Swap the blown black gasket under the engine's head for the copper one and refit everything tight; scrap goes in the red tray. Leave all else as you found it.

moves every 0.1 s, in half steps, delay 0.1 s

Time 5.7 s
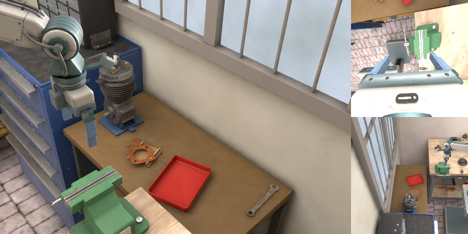C538 R445641414500600499563499422110e360560411

hold
R500506500
R500520500e500518500
R500536500e500536500
R500546500e500548500
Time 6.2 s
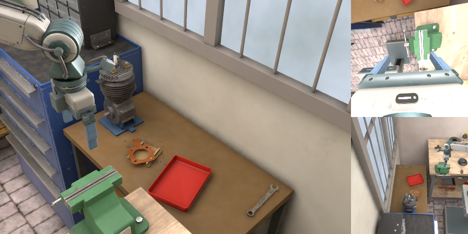C538 R445642414500600499563499422110e360561411

R500544500e500546500
R500536500e498542499
R500520500e498524499
hold
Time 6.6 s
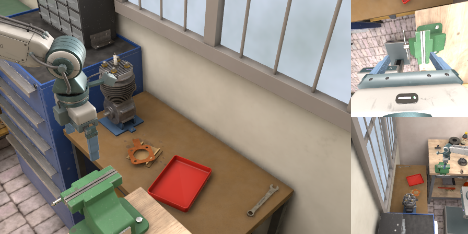C538 R445652415500600499563499422110e360570410

hold
hold
hold
R500500500
B505500499
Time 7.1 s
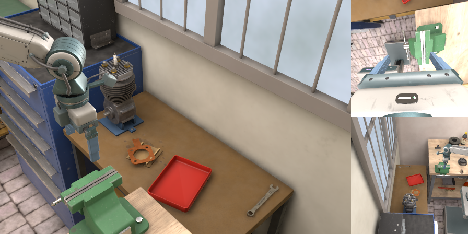C538 R445652414500600499563499422110e360571410

B515500497
B529500494
B541500491
B552499489
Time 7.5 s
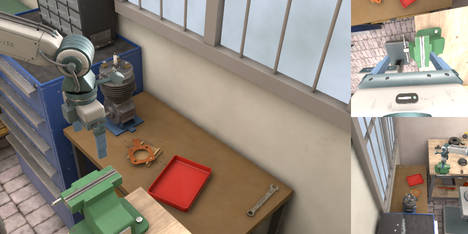C538 R451652418500600499562499422110e364571414

B559499488
B565499488
B568499489
B568499487
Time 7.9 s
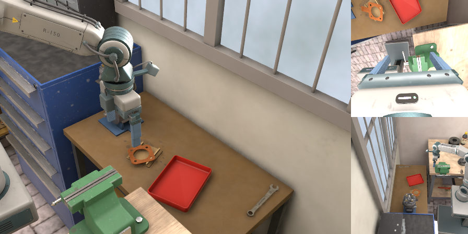C538 R471652429500600499560499420110e382571427

B564499488
B558499489
B550500491
B540500493
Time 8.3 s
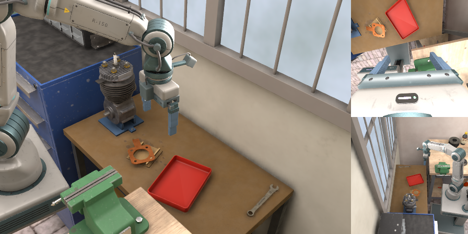C538 R492652440500600499557499418110e404571441

B528500495
B515500496
hold
hold
